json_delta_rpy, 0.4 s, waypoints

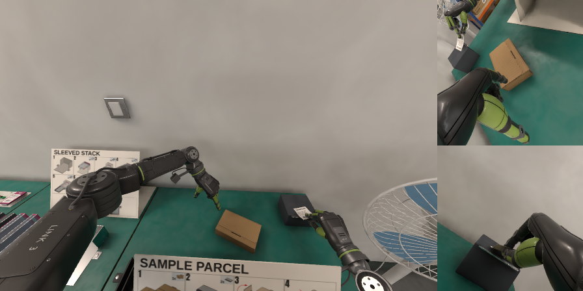R 466 -334 106, 79 10 -61, 61 7 79, 0, tips 15 39 124, 18 49 125, 7 45 62, -10 43 56, -22 42 51. L 535 59 91, 4 9 -99, 44 89 10, 71, tips 15 12 123, 15 -106 123, 6 -43 74, -10 -40 66, -21 -39 60. Base. Camera 113 0 620, 86 2 -51, 2 -100 0

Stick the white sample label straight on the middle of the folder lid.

{"right": {"position": {"x": -5.1, "y": -0.3, "z": 44.4}, "thumb": {"thumb_x": 2.0, "thumb_y": 14.5, "thumb_z": -5.2}, "index": {"index_x": 1.4, "index_y": -11.7, "index_z": -4.6}, "middle": {"middle_x": 0.0, "middle_y": 0.0, "middle_z": -0.1}, "ring": {"ring_x": -0.1, "ring_y": 0.3, "ring_z": -0.1}, "little": {"little_x": 0.4, "little_y": 0.0, "little_z": -0.1}}, "left": {"position": {"x": 0.3, "y": 0.5, "z": -0.2}, "grip": 0.75, "thumb": {"thumb_x": 0.1, "thumb_y": 0.1, "thumb_z": 0.3}, "index": {"index_x": -0.1, "index_y": -0.1, "index_z": 0.0}, "middle": {"middle_x": -0.1, "middle_y": -0.8, "middle_z": 0.1}, "ring": {"ring_x": 0.0, "ring_y": 0.0, "ring_z": -0.4}, "little": {"little_x": 0.4, "little_y": -0.1, "little_z": 0.4}}, "base": {"forward": 0.1, "left": -0.1, "turn_left": 0.0}}
